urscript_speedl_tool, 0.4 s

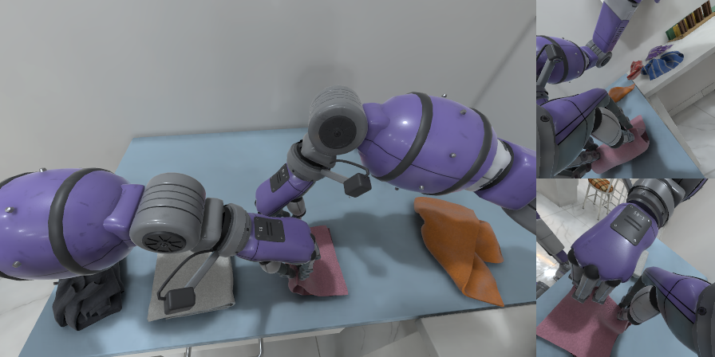R 38 368 231, 27 96 3, -96 27 -10, 0, tips 16 37 125, 21 52 126, 4 51 125, -13 47 122. L 47 366 147, 27 96 3, -96 27 -9, 2, tips 15 -36 125, 21 -53 126, 5 -53 127, -12 -48 122. Base. Head -6 46. Camera 1269, 0 72 70, 100 0 0

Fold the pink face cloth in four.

speedl(in_tool([0.001, 0.075, 0.039, 0.21, 0.00, 0.00]), a=5) # right
rq_move(255) # right
set_thumb([0.000, 0.000, 0.000]) # right
set_index([0.000, 0.000, 0.000]) # right
set_middle([0.000, 0.000, 0.000]) # right
set_ring([0.000, 0.000, 0.000]) # right
speedl(in_tool([-0.001, 0.075, 0.038, 0.21, -0.01, 0.00]), a=5) # left
rq_move(255) # left
set_thumb([0.000, 0.000, 0.000]) # left
set_index([0.000, 0.000, 0.000]) # left
set_middle([0.000, 0.000, 0.000]) # left
set_ring([0.000, 0.000, 0.000]) # left
set_base([0.000, 0.000, 0.000])
set_head([0.00, 0.00])
